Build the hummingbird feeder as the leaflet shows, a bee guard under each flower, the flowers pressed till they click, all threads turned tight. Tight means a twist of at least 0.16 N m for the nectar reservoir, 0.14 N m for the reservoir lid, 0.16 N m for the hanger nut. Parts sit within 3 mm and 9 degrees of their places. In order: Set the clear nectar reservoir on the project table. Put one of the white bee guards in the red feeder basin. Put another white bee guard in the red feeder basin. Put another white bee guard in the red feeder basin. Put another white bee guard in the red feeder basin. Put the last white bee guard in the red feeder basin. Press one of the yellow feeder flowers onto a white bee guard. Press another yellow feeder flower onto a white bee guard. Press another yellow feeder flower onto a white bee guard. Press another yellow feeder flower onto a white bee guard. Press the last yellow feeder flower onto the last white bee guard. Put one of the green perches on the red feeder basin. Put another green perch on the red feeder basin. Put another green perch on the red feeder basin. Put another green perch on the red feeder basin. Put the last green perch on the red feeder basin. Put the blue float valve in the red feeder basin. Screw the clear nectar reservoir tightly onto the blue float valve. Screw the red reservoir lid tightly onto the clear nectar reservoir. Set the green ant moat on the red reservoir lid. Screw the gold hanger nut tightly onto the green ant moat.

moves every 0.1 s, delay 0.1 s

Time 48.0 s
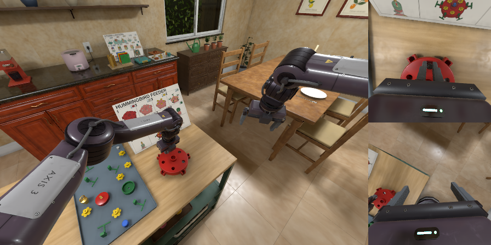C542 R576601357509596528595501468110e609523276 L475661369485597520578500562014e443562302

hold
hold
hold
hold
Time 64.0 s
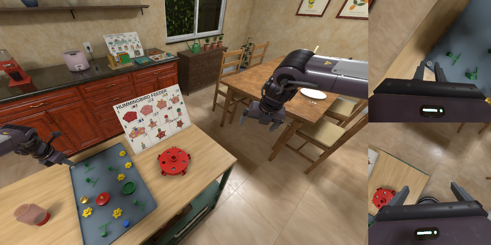C542 R576602358509596528595500468110e610524277 L352657349508597523595500469025e381559270

L501497499
hold
hold
hold
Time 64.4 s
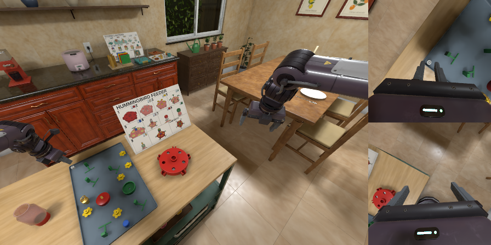C542 R576602358509596528595500468110e610524277 L352655349508597523595500469025e381557270

L501496498
L501494498501499500500
L501495499501495500500
L501498499500490500500
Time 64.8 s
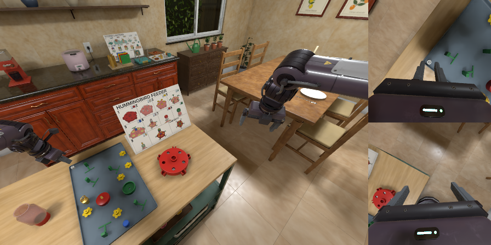C542 R576602358509596528595500468110e610524277 L352653349508597524596500471025e380557269

L501501498500487500500
L501502498501488500500
L501502498500493500500
hold
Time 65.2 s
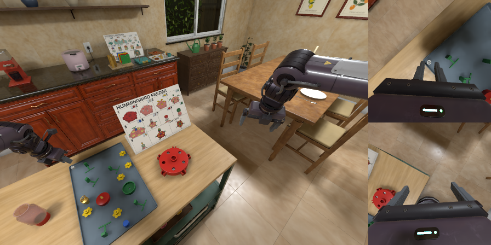C542 R576602358509596528595500468110e610524277 L352654349504597525599500487025e379557267

hold
hold
L501502499
L501506499501500501500
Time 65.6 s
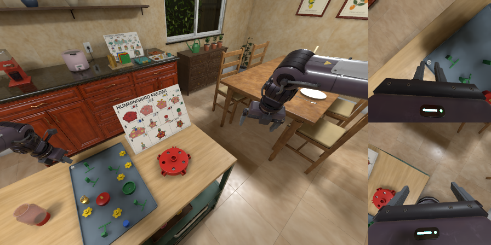C542 R576602358509596528595500468110e610524277 L352655349503597525599500488025e379557267

L501511500
L500516500500500500500
L501519500
L501518499500500500488
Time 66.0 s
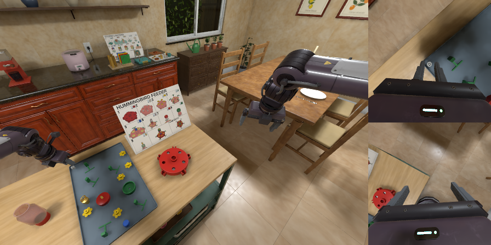C542 R576602358509596528595500468110e610524277 L352661349503597525599500488025e380560269

L501513498
L501507498
L501502499
hold
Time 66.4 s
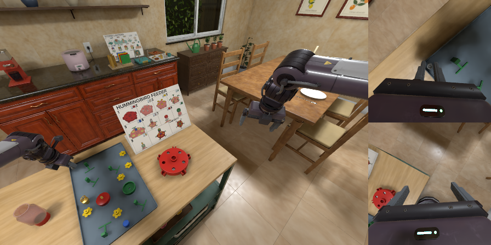C542 R576602358509596528595500468110e610524277 L352666349503597525599500488015e382564271

hold
hold
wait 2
L501492499
L503482499
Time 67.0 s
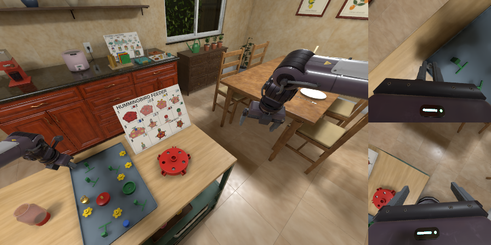C542 R576602358509596528595500468110e610524277 L352666349503597525599500488014e382564271

L508470499
L517463498
L532469499
L547481501
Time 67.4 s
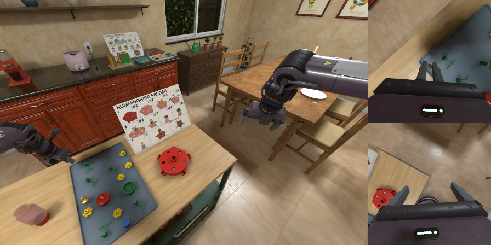C542 R576602358509596528595500468110e610524277 L358653349503597525599500488014e378557266

L559491502
L566497502e502495504
L568500501
L568499502
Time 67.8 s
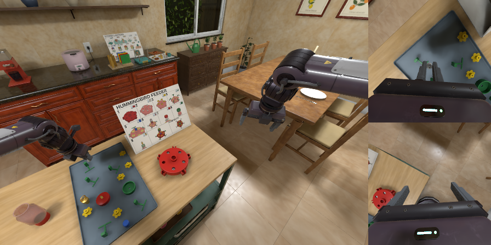C542 R576602358509596528595500468110e610523277 L384650350503597525599500488014e377553263

L568499502
L568500501
L568499501
L568499502e525501532
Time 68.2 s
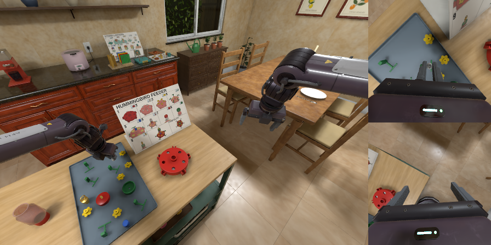C542 R576602358509596528595500468110e610523277 L414650351503597525599500488014e381554270

L568500502e529501534
L567500501e532502534
L567499501
L566498502
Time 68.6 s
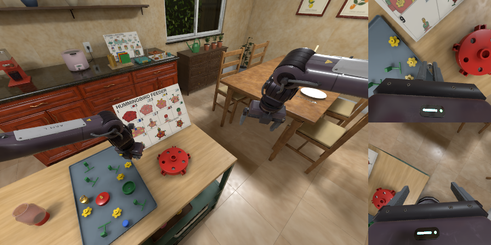C542 R576602358509596528595500468110e609523276 L444649352503597525599500488014e392554283

L560501501
L551502501
L535505500
L520507500
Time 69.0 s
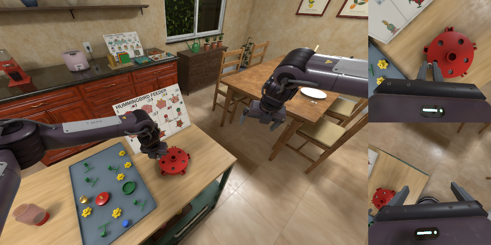C542 R576602357509596528595501468110e609523276 L469650353503597525599500488014e408557295

L508507499
L501505499
L498502499
hold
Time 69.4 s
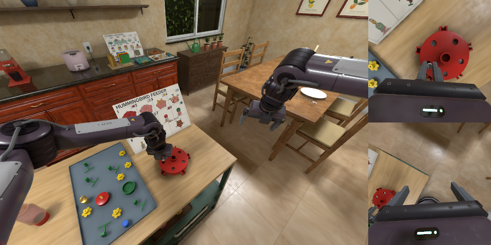C542 R576602357509596528595501468110e609523276 L473653353503597525599500488014e414559297

hold
hold
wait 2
L497500500
hold
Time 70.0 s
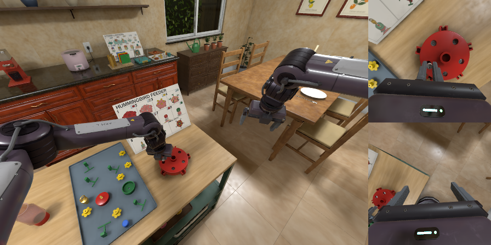C542 R576602358509596528595501468110e609523276 L473653353503597525599500488014e413559297

hold
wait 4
L499501498
L499503498
L498507498
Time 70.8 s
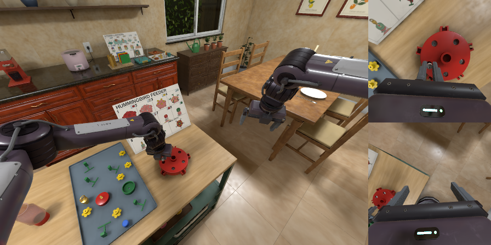C542 R576602358509596528595501468110e609523276 L472654354503597525599500488014e413559297

L499511498
L499512498
L499510499
L499506499
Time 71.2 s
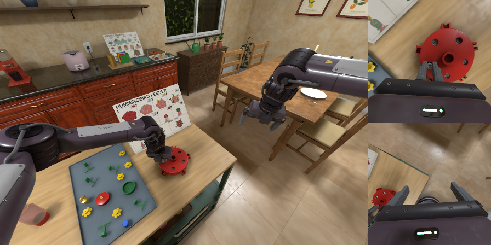C542 R576602358509596528595501468110e609523276 L472658353503597525599500488014e414561297

L499503498500500500509
L500501499
L500500499
hold
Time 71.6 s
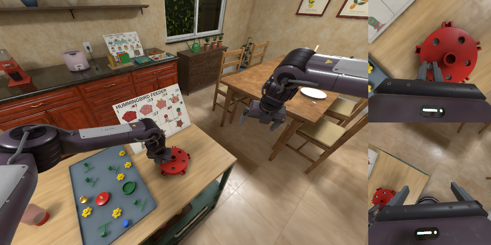C542 R576602358509596528595501468110e609523276 L472660353503597525599500488014e414562297

hold
hold
hold
hold
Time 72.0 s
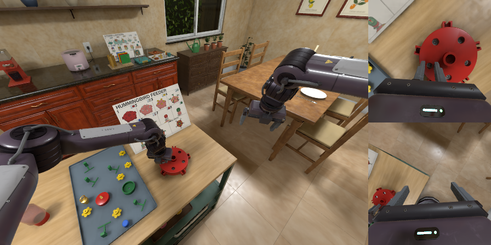C542 R576602358509596528595501468110e609523276 L472661353503597525599500488023e414563297

L499492499
L498483499
L493477499500502500500e492484498
L486476498500506500507
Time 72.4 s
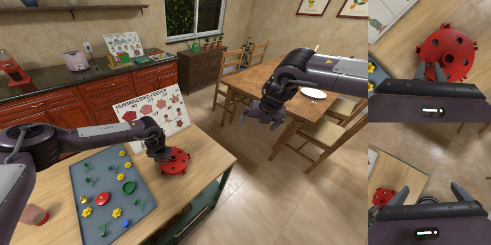C542 R576602357509596528595501468110e609523276 L472657353503597525599500488023e413561297

L474483498500512500500
L463493499500517499500
L453499499500521499500
L448500498500523500500
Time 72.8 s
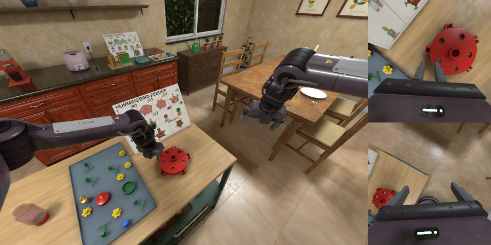C542 R576602358509596528595501468110e609523276 L461650353507597524596500471030e403555292

L447500497500524500500
L447500497500525500500
L452500498500523500500
L460502498500519500500
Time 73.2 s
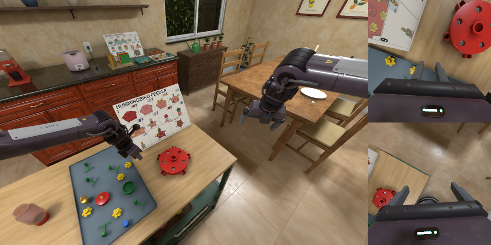C542 R576601358509596528595501468110e610523276 L438650353516597520579500439030e390552281

L472505498500513501500
L482508499500508501500
L492508499500504500500
L499505499
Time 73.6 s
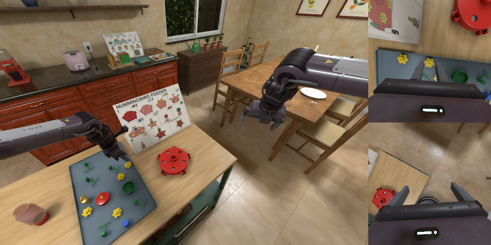C542 R576601358509596528595501468110e610523277 L425653353519597516564500423030e387552278

hold
L500500498
hold
hold
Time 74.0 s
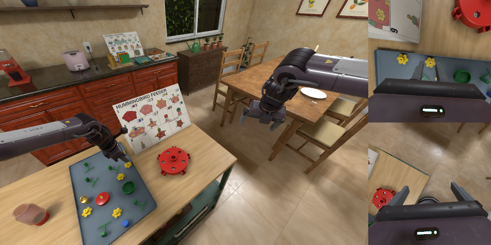C542 R576601358509596528595501468110e610523276 L424654353520597516563500422030e387553278

hold
hold
L501499499
L502499499
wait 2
